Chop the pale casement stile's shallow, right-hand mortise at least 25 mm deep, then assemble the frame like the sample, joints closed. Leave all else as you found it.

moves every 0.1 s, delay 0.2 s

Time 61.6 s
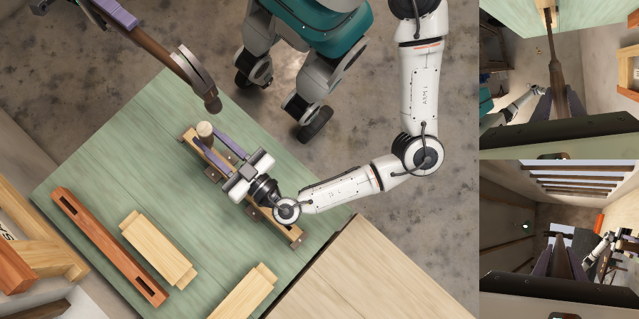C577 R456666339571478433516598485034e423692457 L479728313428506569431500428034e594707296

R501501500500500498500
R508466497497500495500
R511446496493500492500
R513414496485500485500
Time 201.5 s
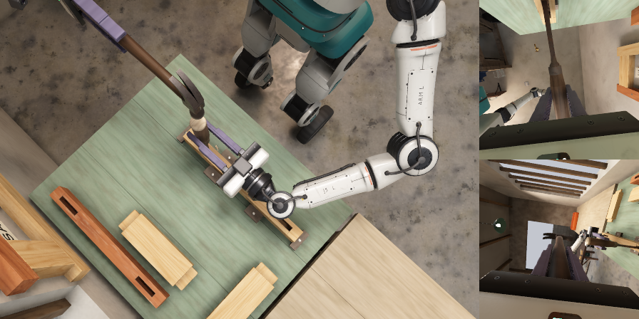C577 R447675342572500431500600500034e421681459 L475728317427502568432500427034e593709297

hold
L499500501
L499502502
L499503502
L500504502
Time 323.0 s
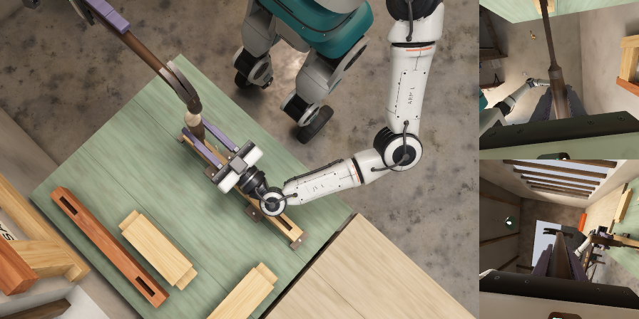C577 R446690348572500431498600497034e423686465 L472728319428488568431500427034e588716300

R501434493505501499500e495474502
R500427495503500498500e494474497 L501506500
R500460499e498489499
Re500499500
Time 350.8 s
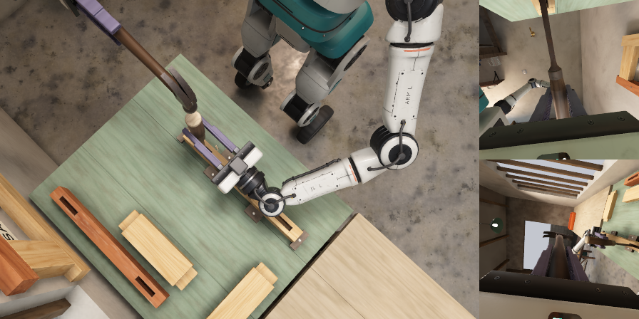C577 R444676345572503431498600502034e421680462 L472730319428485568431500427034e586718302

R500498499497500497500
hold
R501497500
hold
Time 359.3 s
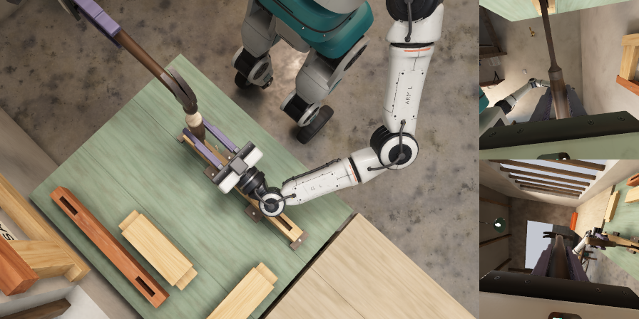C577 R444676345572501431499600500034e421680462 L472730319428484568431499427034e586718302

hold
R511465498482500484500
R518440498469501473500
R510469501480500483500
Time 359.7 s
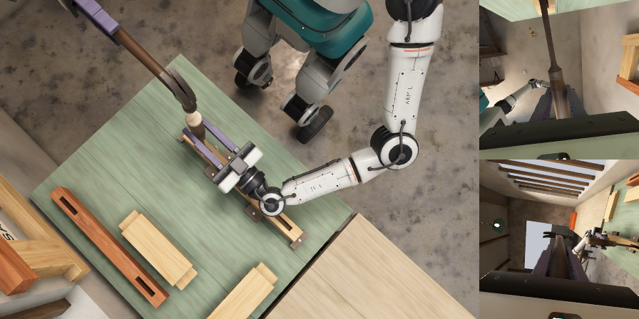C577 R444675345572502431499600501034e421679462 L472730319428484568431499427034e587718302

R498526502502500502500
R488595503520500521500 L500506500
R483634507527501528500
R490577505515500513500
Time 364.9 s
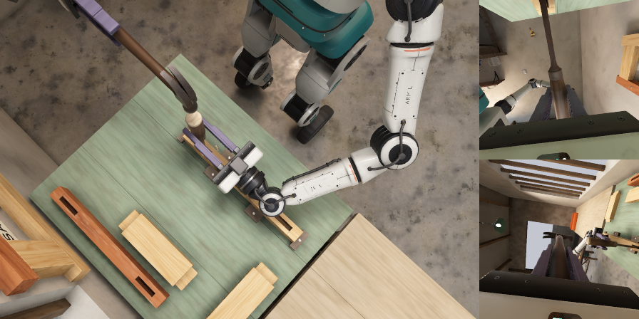C577 R444675345572501431500600500034e421679462 L472730319428484568431499427034e586718302

R519440496471500474500
R511468500 L501506500
R498525502502500502500
R487595504520500521500
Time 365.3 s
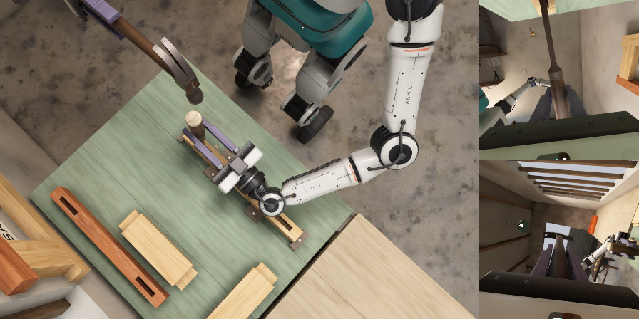C577 R449661344568467435522594475034e423688460 L472730319428484568431499427034e586718302

R482635507527501529500
R490578506514500514500
R501500501500500498500 L501505500
R507465496497501495500 L500505499
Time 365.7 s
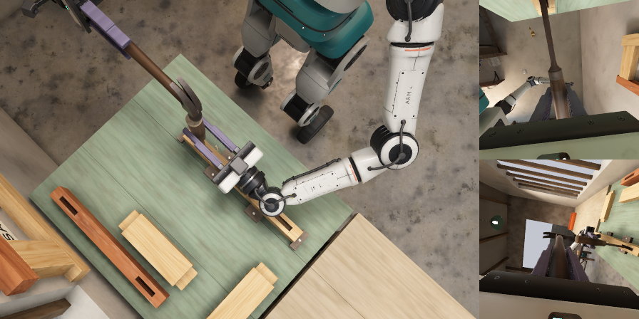C577 R444697346572502431495600498039e423688462 L472730320428485568431499427035e586718302

R509445495493500492500
R510414495484500484500e497493495
R510407495480500479500e498498492
R505451498489500488500e499501494
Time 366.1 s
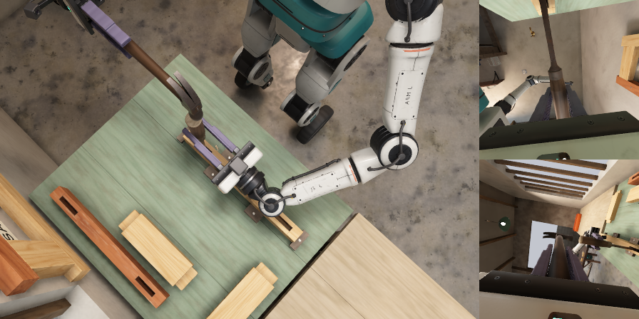C577 R446684345572491431505600491034e423688463 L472730319428484568431500427034e586718302

R497518502503499503500e500501500
R487597504519500520500e501498507 L500506500
R482636507527501528500e500498503
R490578506515500514500e501501502
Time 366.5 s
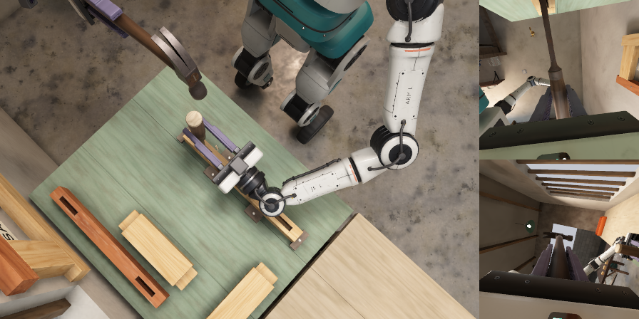C577 R448667344570475433516597481034e422686461 L472730319428484568431499427034e586718302

R500498501502500500500e500500501
R501452495503500499500e497485501
R499429494503500498500
R499442497
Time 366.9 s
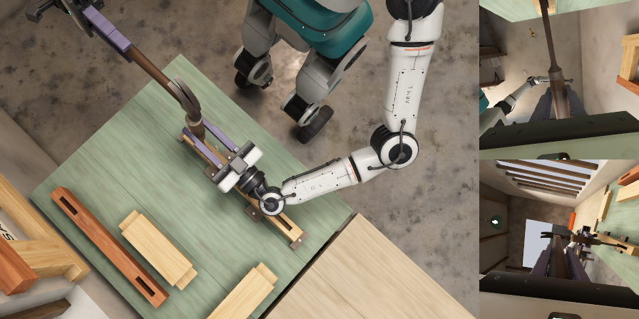C577 R444695346572499431499600497034e423687462 L472730320428485568431499427034e586718302

R500478500499500498500
hold
hold
R512463498482500484500
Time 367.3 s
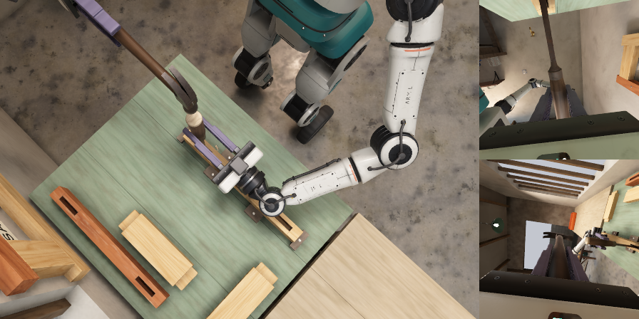C577 R444676345572503431498600502034e421680462 L472730319428484568431499427034e586718302

R519439497470500474500
R511468500480500483500
R498526501501500502500
R488595504520500521500
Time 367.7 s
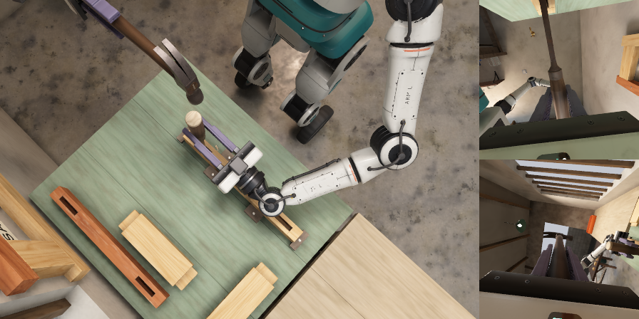C577 R449660344569468434520595476034e423688461 L472730319428484568431499427034e586718302

R482635508528501528500e499492505
R489578506515500513500e500497502
R501501501500500498500e500500500
R507465496496500495500e500495504
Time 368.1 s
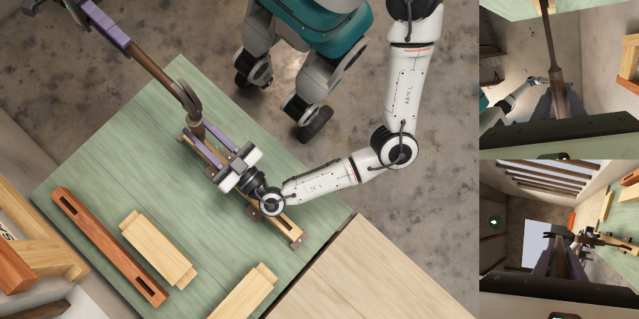C577 R445694346572504431494600500036e422686463 L472730319428484568431499427035e586718302

R509446495493500492500e499495501 L501505499
R510414495484500484500e499499497
R510407496480500480500e500505493
R505451499489500489500e500505495
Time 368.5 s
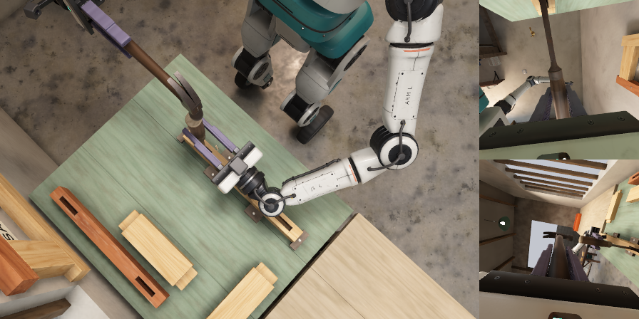C577 R446684345572491431504600492034e423686463 L472730319428484568431500427034e586718302

R497518501503499502500e500500500
R487597503519500519500e500497504
R482636507527501528500e500498503 L500506500
R490578506515500514500e501502502
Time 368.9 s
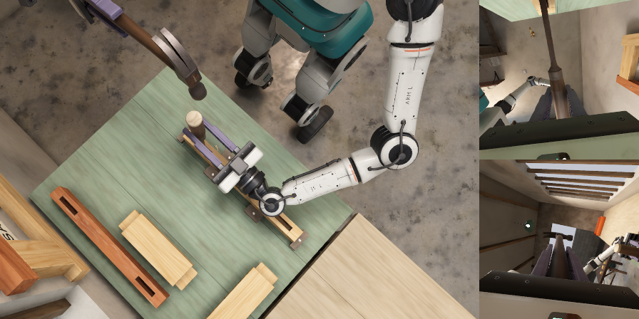C577 R449667344570476433516597481034e422686462 L472730319428484568431499427034e586718302

R500498501502500500500e500500501
R501452496503500499500
R499429495503500498500
R499442497
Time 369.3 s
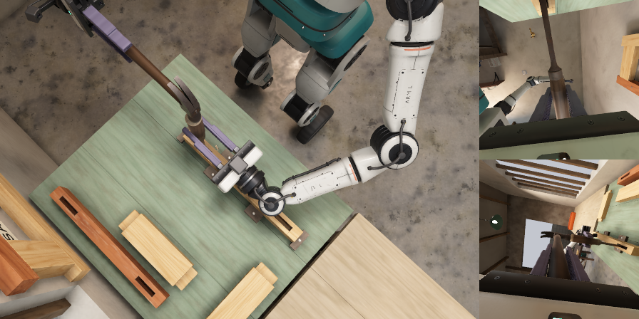C577 R444695346572499431498600497034e423687462 L472730320428485568431499427034e586718302

R500478499 L501505500
hold
R499496500497500496500 L500506499
R500496500496500495500 L501506500
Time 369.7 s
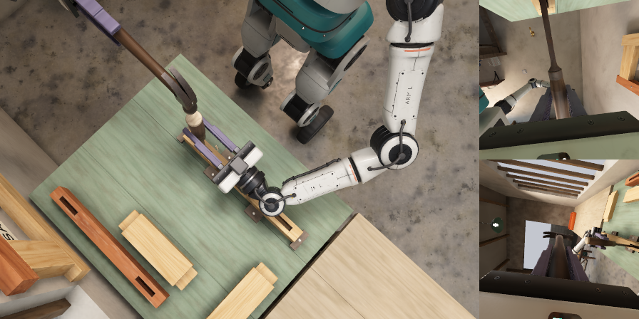C577 R444676345572504431497600503034e421680462 L472730320428484568431499427034e586718302

hold
hold
R501498499497500497500
hold
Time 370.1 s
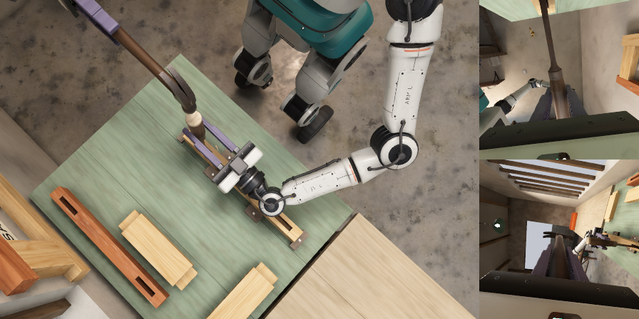C577 R444675345572501431499600501034e421680462 L472730319428484568431499427034e586718302

R507480500489500490500
R517449500474500478500
R515454501475500479500
R504495502492500493500
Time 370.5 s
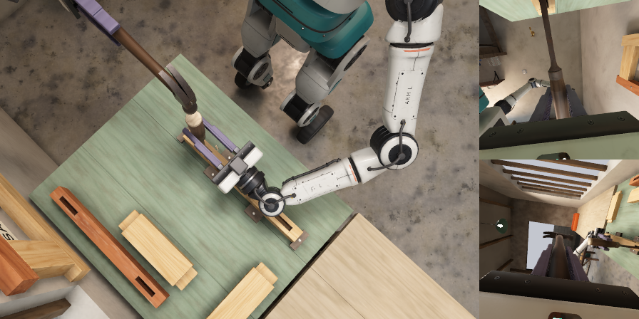C577 R445672345572494431504600496034e422682462 L472730319428484568431499427034e586718302

R493559502511500512500
R483627505526500527500e499490505
R484615506523500523500e499492502
R495527503504500503500e500500500
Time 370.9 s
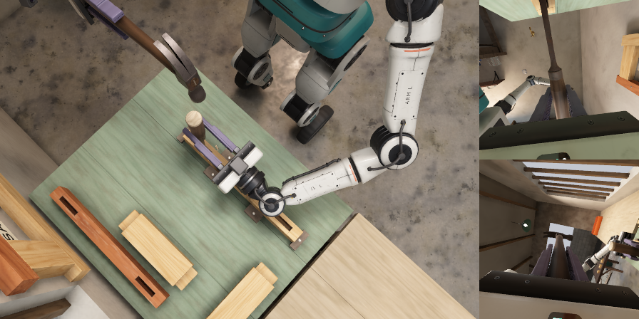C577 R448673345571481432511598484034e423688463 L472730319428484568431499427034e586718302

R505481499500500497500e500497503 L500501499500500500500
R508455497496500495500e499493503
R511427496487500488500e499495500 L500503500
R511405496480500480500e500503496
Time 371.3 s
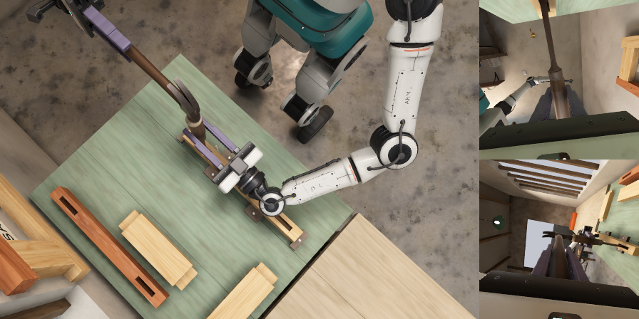C577 R444695347572497431500600496034e423688463 L472731319428485568431500427034e586718302

R508425498484500483500e500506494
R501482500495499494500e501505498 L500504500
R492559501511500511500e501499505 L500504500
R483628505526500527500e500495505
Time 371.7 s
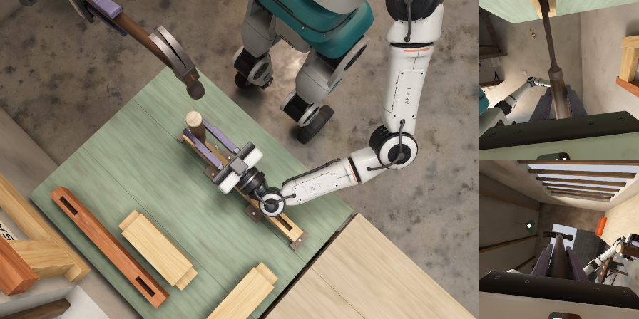C577 R449661345569468434520595476034e423687462 L472731319428485568431500427034e586718302

R484616507523500523500e500499501
R495527503503500503500e501505500
R502474498501501498500e499493503
R501434494503501498500e495477500
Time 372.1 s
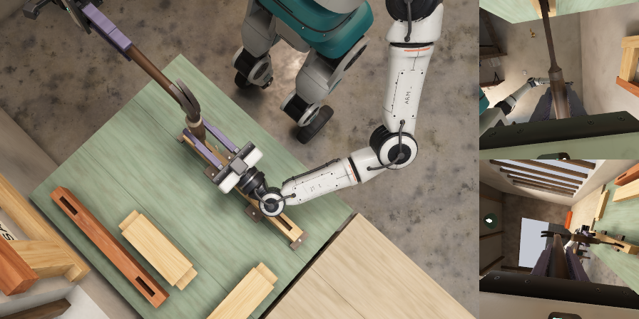C577 R444696347573502432496600498035e422686462 L472731320428485568431499427035e586718302

R500428495501500497500e495477497
R499462499e498490498
Re500499500
hold
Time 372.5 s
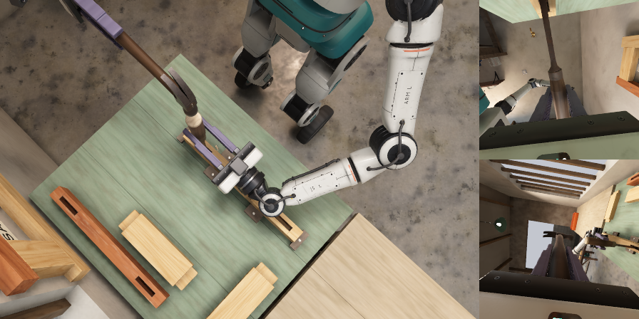C577 R444676345572500431500600500034e421680462 L472731319428484568431499427034e586718302

hold
L500496500
L500492500
L500488501
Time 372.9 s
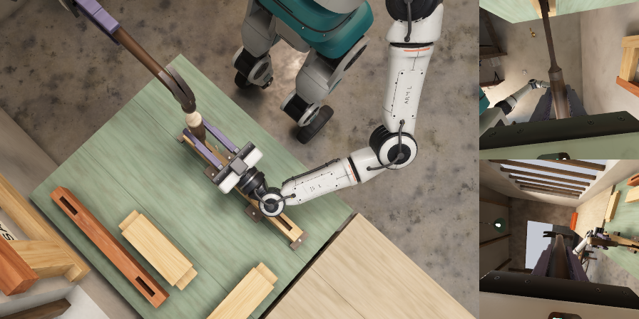C577 R444675346572501431499600500034e421680462 L472731319428485568431500427034e586718302

R501497500497500497500 L500488502
R501497500 L498492502501500501500
L497497502502500502500
L498501502
